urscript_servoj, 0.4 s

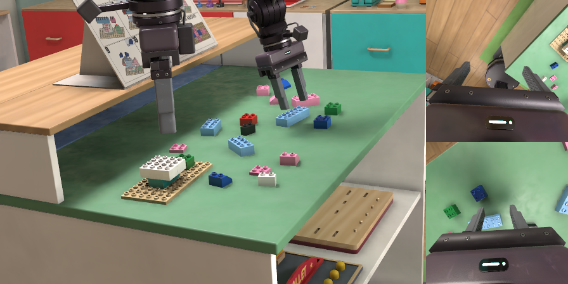R joints 103 61 -130 97 -70 14 -18, 379 -358 70, -24 7 -97, 61 78 -9, 52. L joints 125 46 -128 97 -76 22 151, 492 281 247, 0 0 -100, 26 -97 0, 110. Torso joints 719. Base. Camera 241 1167 519, 20 -92 -33, -98 -18 -8
servoj([1.7946, 1.0714, -2.2757, 1.6972, -1.2246, 0.2441, -0.3190]) # right
rq_move(135) # right
servoj([2.1843, 0.8095, -2.2255, 1.6998, -1.3337, 0.3861, 2.6297]) # left
rq_move(0) # left
set_torso([0.719])
set_base([0.000, 0.000, 0.0000])

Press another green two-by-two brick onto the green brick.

servoj([1.8142, 1.2823, -2.3203, 1.6383, -1.3258, 0.2215, -0.8679]) # right
servoj([2.1878, 0.8082, -2.2248, 1.6979, -1.3384, 0.3897, 2.6279]) # left
set_torso([0.716])
set_base([0.000, 0.000, 0.0005])
